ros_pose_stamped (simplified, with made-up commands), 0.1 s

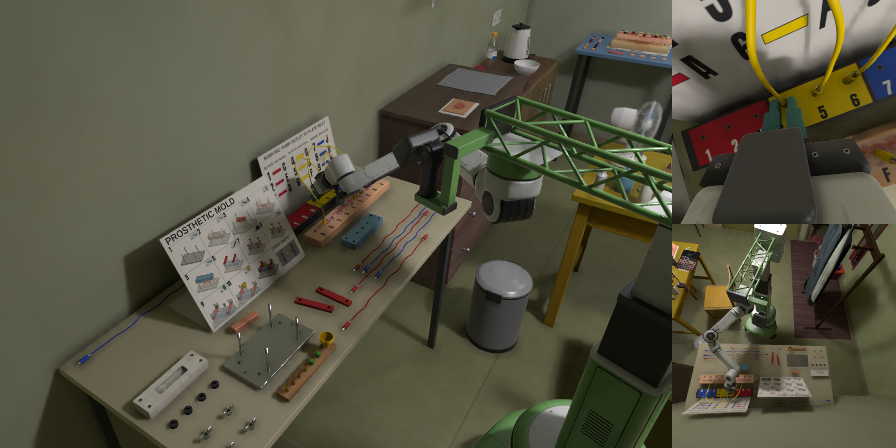R 1040 92 64, 62 3 -78, 6 -100 0, 11. Base. Camera -275 1103 1086, 63 -53 -57, -65 -76 -1
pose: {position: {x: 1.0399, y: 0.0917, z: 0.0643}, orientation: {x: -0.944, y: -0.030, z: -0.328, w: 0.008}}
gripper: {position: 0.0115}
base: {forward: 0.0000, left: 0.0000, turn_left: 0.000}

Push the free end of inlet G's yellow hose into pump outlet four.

pose: {position: {x: 1.0356, y: 0.0907, z: 0.0412}, orientation: {x: -0.952, y: -0.030, z: -0.305, w: 0.007}}
gripper: {position: 0.0000}
base: {forward: -0.0001, left: 0.0000, turn_left: 0.000}
